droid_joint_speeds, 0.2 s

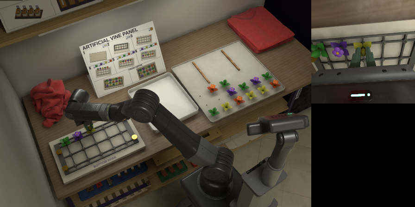R joints -40 52 54 0 74 46, 599 361 85, 1 0 -100, -10 -99 0, 12. Torso joints 411. Base. Camera -438 561 1520, 53 -30 -79, -55 -84 -5

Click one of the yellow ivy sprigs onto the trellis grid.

[0.00, 0.04, 0.06, 0.00, -0.10, 0.00, 1.00, 0.000, 0.000, 0.000, 0.00]
